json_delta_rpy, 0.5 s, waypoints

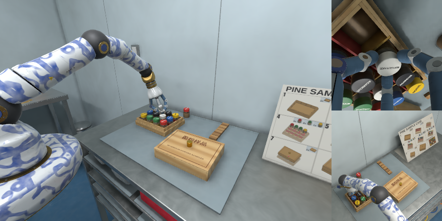R 693 11 919, 14 -26 -95, 36 -88 30, 32, tips 0 -22 146, 21 12 147, -22 13 147. Base. Camera 73 -574 1282, 69 61 -39, 65 -76 -5

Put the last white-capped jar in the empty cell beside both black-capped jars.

{"arm": {"position": {"x": 0.1, "y": 0.0, "z": -1.4}, "grip": 0.33, "thumb": {"thumb_x": 0.0, "thumb_y": -10.5, "thumb_z": 0.2}, "index": {"index_x": 6.5, "index_y": 3.8, "index_z": 0.1}, "middle": {"middle_x": -6.5, "middle_y": 3.1, "middle_z": 0.0}}, "base": {"forward": 0.0, "left": 0.1, "turn_left": 0.0}}
